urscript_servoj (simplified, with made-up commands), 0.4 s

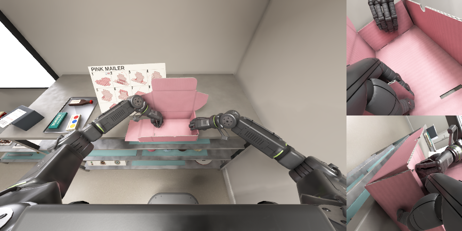R joints 30 49 -49 107 76 -49 -60, 470 -134 893, 34 7 -94, 1 100 8, 13, tips 14 41 100, 17 67 105, 3 67 104, -11 67 102, -23 72 92. L joints 48 31 -58 77 88 -70 -52, 502 91 874, -15 -1 -99, -9 100 0, 0, tips 12 -32 103, 18 -42 104, 2 -40 103, -9 -38 101, -23 -44 91. Torso joints 788. Base. Head 0 52. Camera 124 0 1452, 62 0 -78, 0 -100 0
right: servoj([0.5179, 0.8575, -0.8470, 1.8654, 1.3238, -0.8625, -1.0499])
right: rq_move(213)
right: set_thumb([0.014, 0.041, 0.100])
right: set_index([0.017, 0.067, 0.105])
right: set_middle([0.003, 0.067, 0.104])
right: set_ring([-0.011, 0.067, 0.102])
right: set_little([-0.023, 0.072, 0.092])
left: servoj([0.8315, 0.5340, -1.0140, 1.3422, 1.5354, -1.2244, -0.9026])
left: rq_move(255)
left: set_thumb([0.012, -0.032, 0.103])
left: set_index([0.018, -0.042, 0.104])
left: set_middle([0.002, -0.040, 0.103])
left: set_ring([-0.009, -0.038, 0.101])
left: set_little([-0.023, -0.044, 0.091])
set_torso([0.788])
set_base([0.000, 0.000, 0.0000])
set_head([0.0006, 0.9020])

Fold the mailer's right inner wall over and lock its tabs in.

right: servoj([0.5219, 0.8525, -0.8493, 1.8572, 1.3203, -0.8674, -1.0459])
right: rq_move(254)
right: set_thumb([0.018, 0.065, 0.085])
right: set_index([0.017, 0.048, 0.101])
right: set_middle([0.003, 0.058, 0.103])
right: set_ring([-0.010, 0.060, 0.101])
right: set_little([-0.023, 0.070, 0.092])
left: servoj([0.8209, 0.5188, -1.0192, 1.3009, 1.5437, -1.2255, -0.9235])
left: set_thumb([0.018, -0.065, 0.084])
left: set_index([0.016, -0.025, 0.095])
left: set_middle([0.005, -0.034, 0.100])
left: set_ring([-0.009, -0.036, 0.100])
set_torso([0.787])
set_base([0.000, 0.000, -0.0001])
